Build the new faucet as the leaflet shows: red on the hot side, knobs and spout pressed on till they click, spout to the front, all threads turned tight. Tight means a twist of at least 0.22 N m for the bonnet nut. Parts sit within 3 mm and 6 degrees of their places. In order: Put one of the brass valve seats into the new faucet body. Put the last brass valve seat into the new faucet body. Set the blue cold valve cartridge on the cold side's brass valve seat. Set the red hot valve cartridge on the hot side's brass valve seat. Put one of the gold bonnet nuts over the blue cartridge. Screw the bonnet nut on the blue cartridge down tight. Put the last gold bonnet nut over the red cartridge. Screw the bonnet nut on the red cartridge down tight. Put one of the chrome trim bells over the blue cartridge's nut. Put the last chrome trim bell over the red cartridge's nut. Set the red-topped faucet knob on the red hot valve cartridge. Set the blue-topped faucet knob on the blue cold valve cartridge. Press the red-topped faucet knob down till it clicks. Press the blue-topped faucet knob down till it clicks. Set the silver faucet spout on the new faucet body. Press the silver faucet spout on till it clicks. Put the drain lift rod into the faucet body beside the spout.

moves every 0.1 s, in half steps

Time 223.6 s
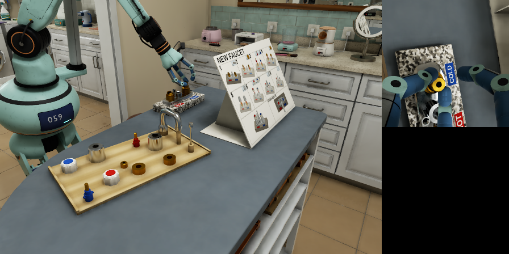C526 R502588539557582508529489405024t500481649i521513646m486507647e410472524

hold
hold
R500502500m498502500
Rm496504500
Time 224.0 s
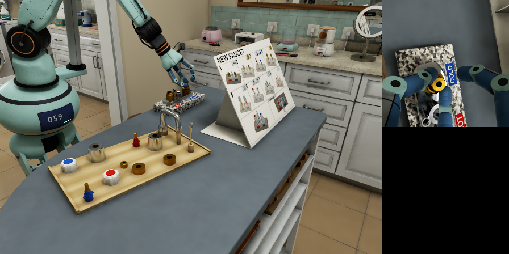C526 R502589539557582508529489405024t500480649i521513646m487508646e410472524

Rm495504501
Rt500503499m496501501
Rt500499500m501499500
Rt500497501i501501500m503498499
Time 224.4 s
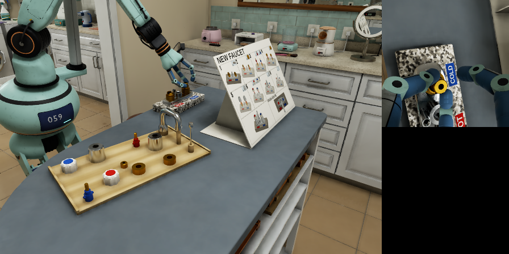C526 R502589539557582508529489405026t500483648i521513646m483511647e410472524

Rt500495500i503502500m501500499
Rt500493500i505503500m498501499
Rt500491499m495503500
Rt500495498i501500500
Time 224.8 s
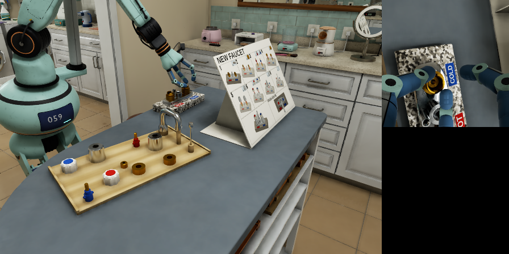C526 R502589539557582508529489405035t500475648i525515646m482512646e410472524

Rt500499498i496498500m496501500
R500500500500500500500m498500500
Ri497498500
Rt500501500
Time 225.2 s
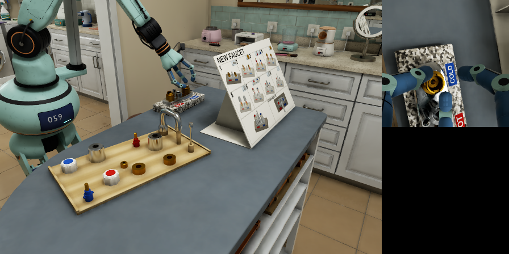C526 R502589539557582508529489405034t500475647i522513646m479513646e410472524

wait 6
R500500500499500502500
hold
R500496500
R498486499
R496478500
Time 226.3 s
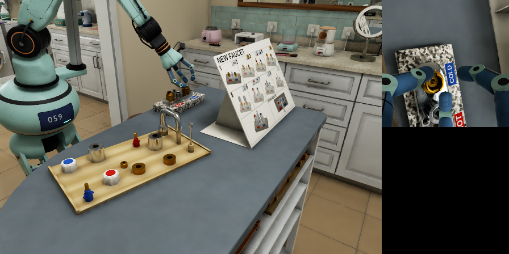C526 R502588539557582508529489405034t500475647i522513646m479513646e409471524

R496478500e487488500
R503482499e482498497
R494480500
R490458492498500499500
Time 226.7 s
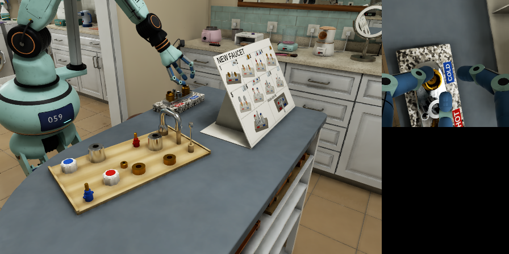C526 R501584539557582507529488405034t500475647i522513646m479513646e407469524

R486476463497504503500
R479486437495508502500
R469490418489510502500
R465492406484512503500
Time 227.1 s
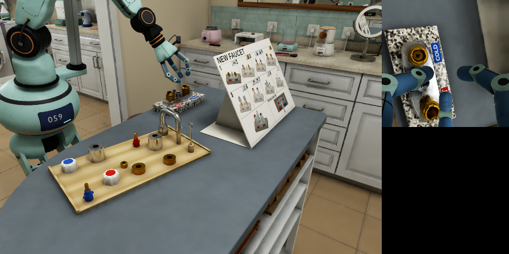C526 R496580526556583500524484404034t500475647i522513646m479513646e401466520

R464496401482512502500
R467500400482512502500
R467504400480512501500
R466506402481510499500
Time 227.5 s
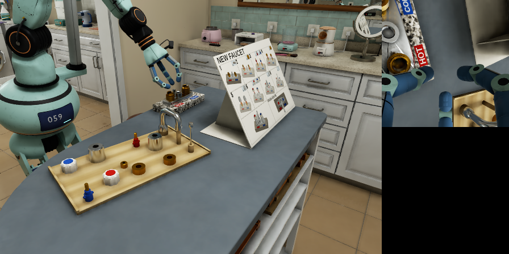C526 R488580504555582485516472405034t500475647i522513646m479513646e396463516

R464506401482510497500
R466508402482510496500
R466510402483508494500
R466512404487508495500
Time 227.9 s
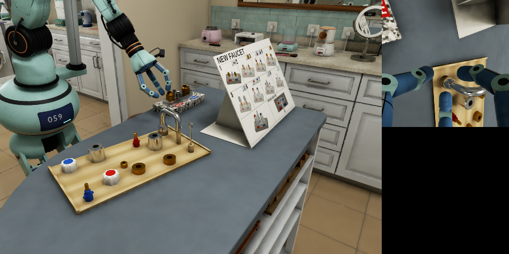C526 R481581481555578471509460409034t500475647i522513646m479513646e394463511

R464514401490508492500
R466514402495506492500
R466516402499506491500
R465516399500506489500
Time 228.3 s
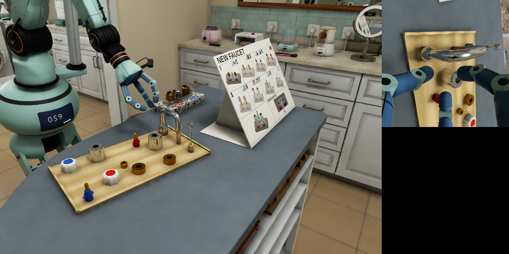C526 R473584459558573465502456410034t500475647i522513646m479513646e394465502

R466518402504506491500
R466520404505506491500
R464522401507506494500
R466524402508506495500
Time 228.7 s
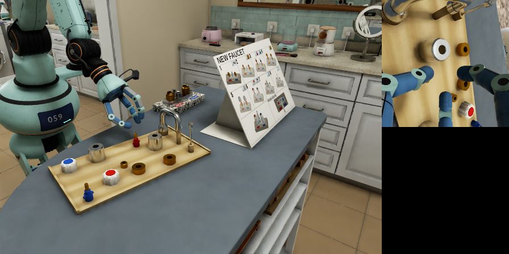C526 R465588437561571465495459409034t500475647i522513646m479513646e394470491

R468528403507506494500
R469534412505504498500
R475540431504504500500
R483536453504502500500
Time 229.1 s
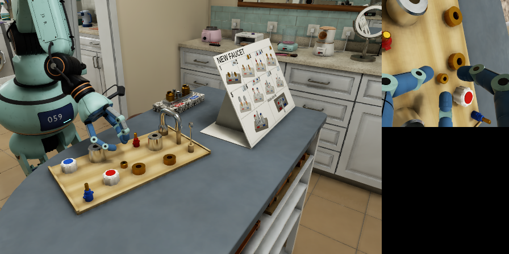C526 R459596418561571466491464407034t500475647i522513646m479513646e394478478

R493518480
hold
hold
R502500501
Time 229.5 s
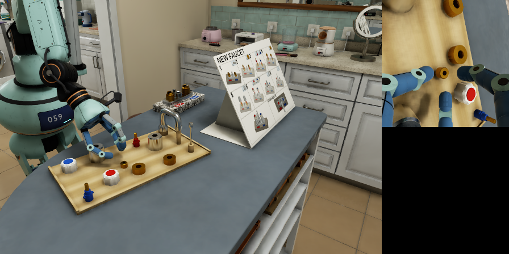C526 R457598416562571467491465407034t500475647i522513646m479513646e394480475

R507506494
R515522482
R522532476
R522530481
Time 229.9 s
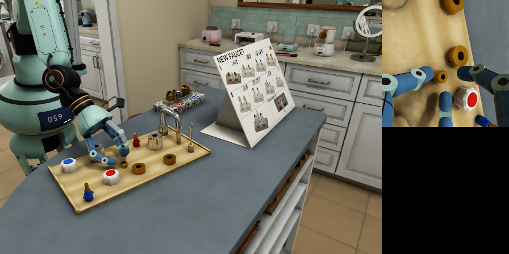C526 R460602412562572467491465407034t500475647i522513646m479513646e397484472

R517520489
R510510495
R506506496
hold
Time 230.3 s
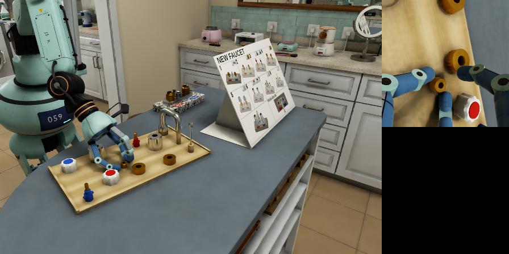C526 R463605411562571467491465407033t500477646i522513646m479513646e398487470

Rt500498501
R501504498t500497501
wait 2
R501500498t500496502
Rm499500501
Rt500496502
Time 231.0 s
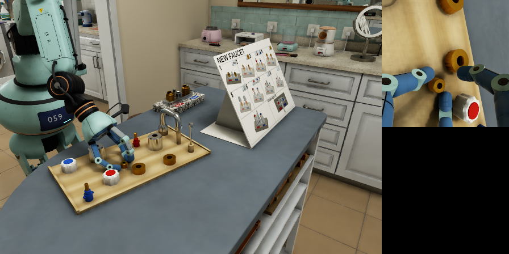C526 R463605410562571467491465407034t500476647i522513646m478513647e398487470

R500500500
Rt500496501
Rt500496501
Rt500506500m505497500
Rt500506501
Rt500505501m505497500
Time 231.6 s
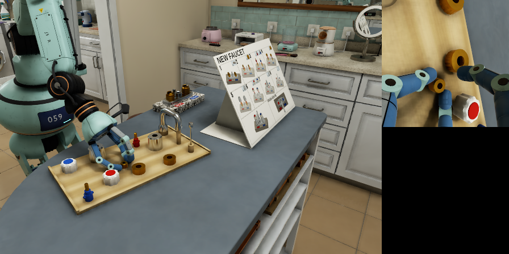C526 R463605411562571467491465407029t500480647i522513646m481511647e398487470

Rm504498499
R500500500
Rt500501500
Rt500502500m502498500
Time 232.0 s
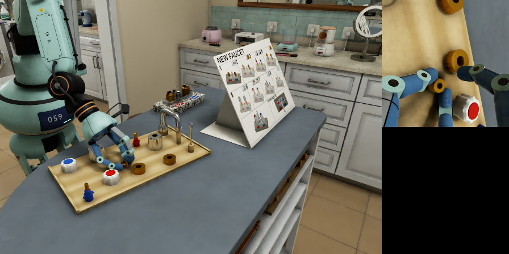C526 R463605411562571467491465407027t500481648i522513646m484510647e398487470

Rt500503500m504497499
Rt500504500m505497499
Rm505496499
hold
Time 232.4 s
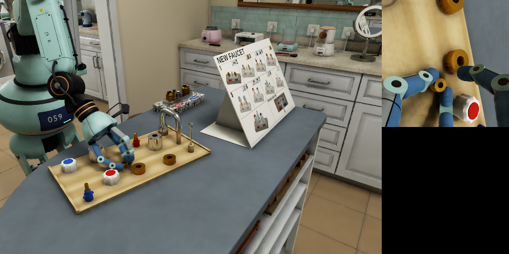C526 R463605411562571467491465407025t500482649i522513646m486510647e398487470

Rm504494498
Rm502494497
R502490505m500494498
R506462519
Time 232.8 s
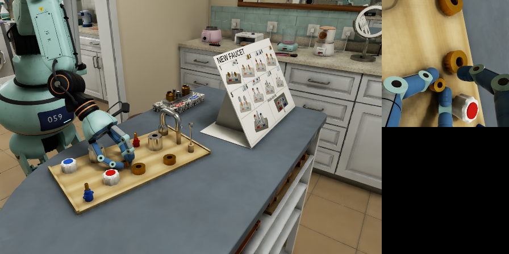C526 R464603411562571467491465407025t500482649i522513646m484508647e398487471

R509444540499500497500
R513446567499498497500
R518460588501496498500
R522468596501498496500
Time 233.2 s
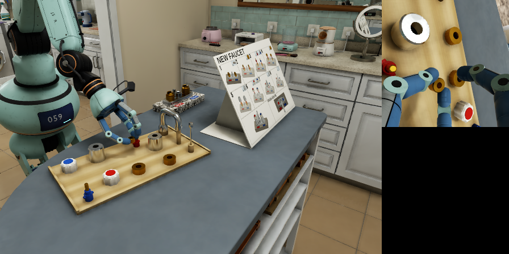C526 R467592427564570467491464407026t500482649i522513646m483508647e396476482

R521474598501498496500
R521478598
R520478599501496498500
R520480599
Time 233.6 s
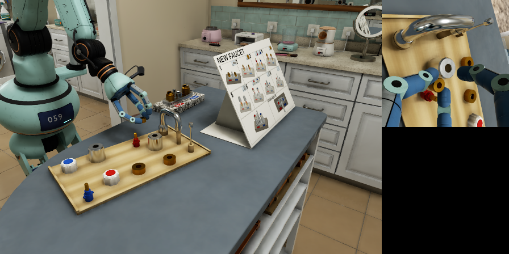C526 R472587449565569469492465407026t500482649i522513646m483508647e396470494

R521484598498496499500
R522486600
R521486598500496500500
R520488599499494502500
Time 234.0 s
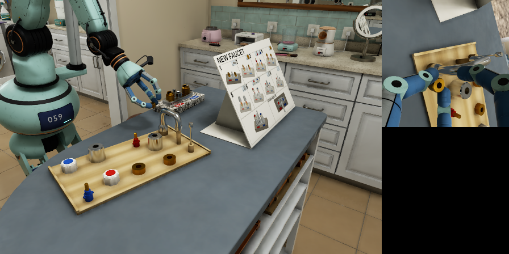C526 R476584471566569470495464407026t500482649i522513646m483508647e395466504

R521488598499492502500
R522490600499492502500
R522492602499492502500
R520494599502490501500
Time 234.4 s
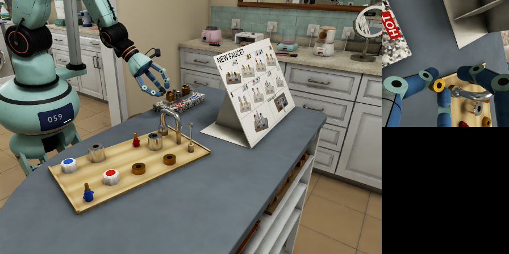C526 R481582494567569473501463407026t500482649i522513646m483508647e396464513

R521498598502490501500
R521502598501490503500
R521510591501488503500
R516520570501490503500
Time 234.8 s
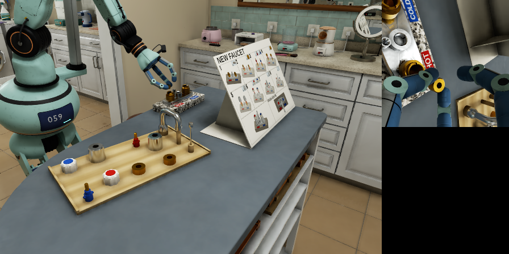C526 R486583515568571479509464407026t500482649i522513646m483508647e399464520

R509524544501494503500
R504514518502496501500
hold
hold
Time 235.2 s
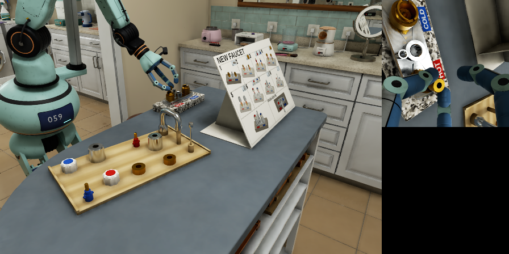C526 R486586519567571481511464407026t500482649i522513646m483508647e402466522

hold
R501504498498500495500
R501506498495500490500
R500508500
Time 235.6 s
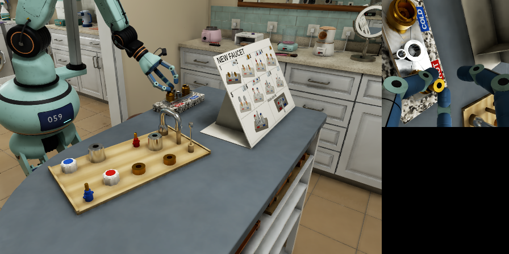C526 R487587518570568479509462408026t500482649i522513646m483508647e403467522

R499508502
hold
hold
hold
R499500497
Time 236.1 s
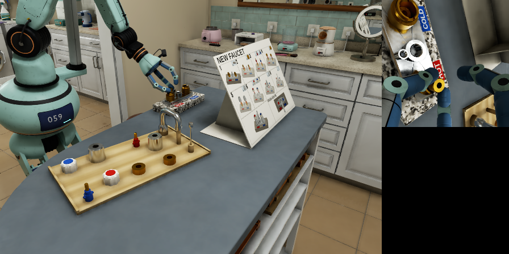C526 R486588518571568479509462408026t500482649i522513646m483508647e404468522

R499502497
R500508500
R500512500
R500508500
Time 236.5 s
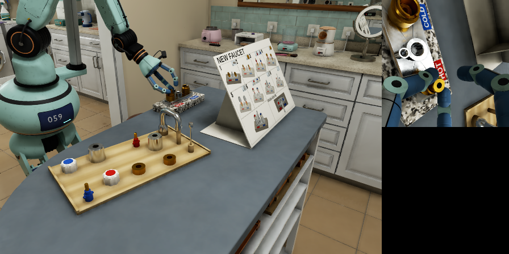C526 R486589518571568479509462408025t500482649i522513646m483508647e406469522

hold
Rm503502499
Rm504502498
R500502500t500502499
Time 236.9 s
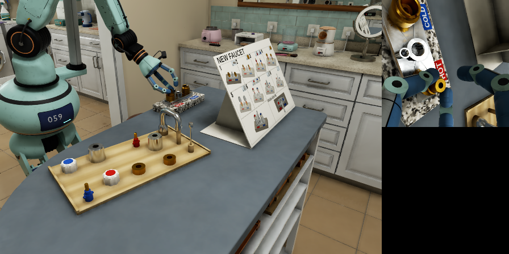C526 R486590518571568479509462408025t500483649i522513646m485511647e406469522

R500502500t500501500m500498500
Rt500498500i501501500m497498501
Rt500495500i503502500m495499501
Rt500493500i505503500m495501500
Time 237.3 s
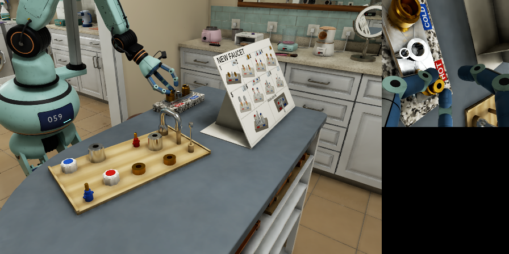C526 R486590518571568479509462408029t500481648i523514646m482510647e406469522

Rt500485499i508504500m491504499
Rt500487498i504502500m494504499
Rt500493498i499499500
Rt500501499i496498500
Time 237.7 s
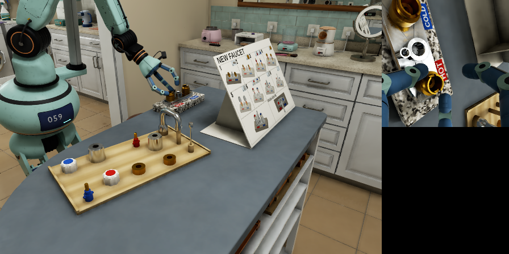C526 R486590518570568479509462408046t500468647i527516646m475514646e406469522

Rt500504500i496498500
hold
Rt500502500m501500500
hold
R498494499
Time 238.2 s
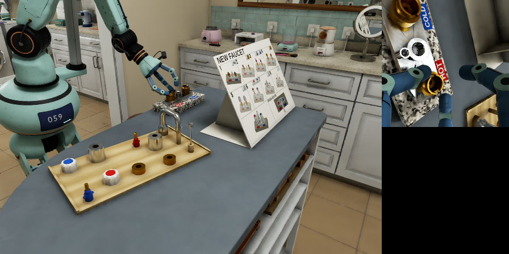C526 R486590518570568479509462408041t500472647i524514646m476514646e406469522

R492470493498502499500
R485446482498506499500
R478456449498516499500
R478480417496526500500
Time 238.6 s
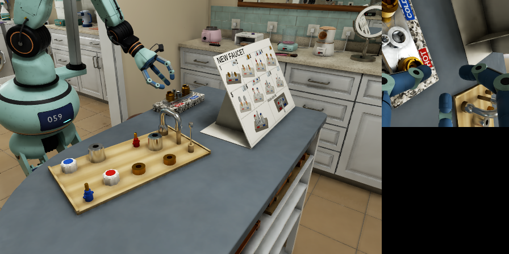C526 R482581510569567472501461408040t500472647i524514646m476514646e398464521

R479496402493532502500
R480500401491534501500
R479502402491536501500
R479504407493536502500
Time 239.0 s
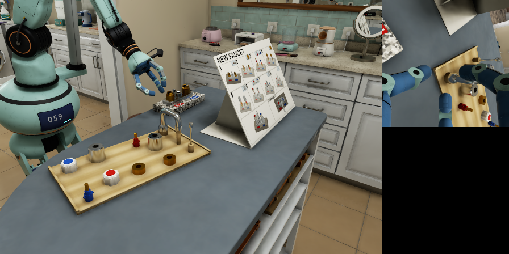C526 R478581488559566453479456413040t500472647i524514646m476514646e398464517

R481506408492538504500
R482508410492538504500
R484508413492538504500
R484506417492536504500
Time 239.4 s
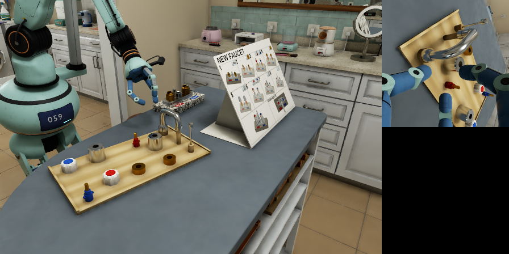C526 R473582468542565436457452423040t500472647i524514646m476514646e402467513

R484508417492536504500
R485510420494538504500
R485508420494538504500
R486508422495536502500
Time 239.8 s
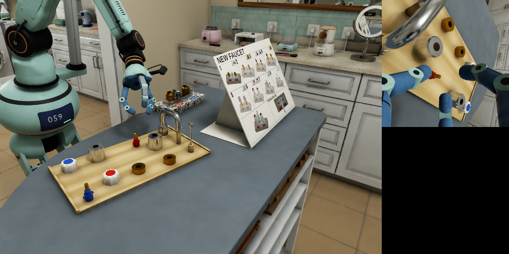C526 R469584450521563425440448439040t500472647i524514646m476514646e408472508

R486510422497536501500
R486510422498538499500
R486510424498536499500
R485510422500536500500
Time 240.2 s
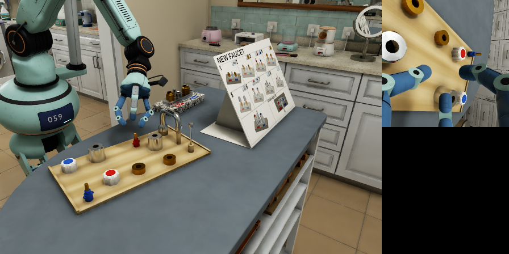C526 R466586433500563422426448458040t500472647i524514646m476514646e413479501

R485510420501536498500
R485510420501536496500
R485512420502534494500
R485512415503534493500
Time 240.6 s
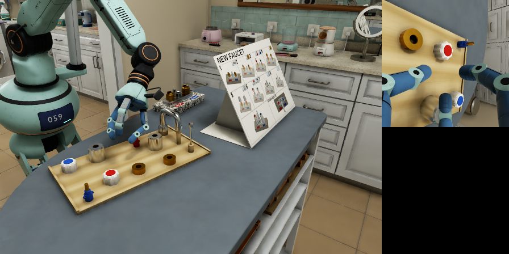C526 R462589415481565426415451479040t500472647i524514646m476514646e417488492

R484514411504534491500
R483516408502534490500
R481518403500532487500
R480520405500530487500
